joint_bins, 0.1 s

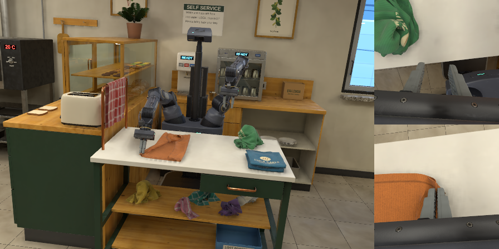R joints -2 74 -1 26 -23 51 6, 803 -194 799, 49 0 -87, 0 -100 0, 3. L joints -50 0 -42 101 -20 83 1, 363 258 1011, 0 0 -100, -18 -98 0, 40. Torso joints 406. Base. Camera 2495 270 1452, -96 -12 -27, -14 99 6

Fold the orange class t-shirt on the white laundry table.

126 126 127 131 127 126 129 10 128 128 128 128 128 128 128 93 128 128 128 128
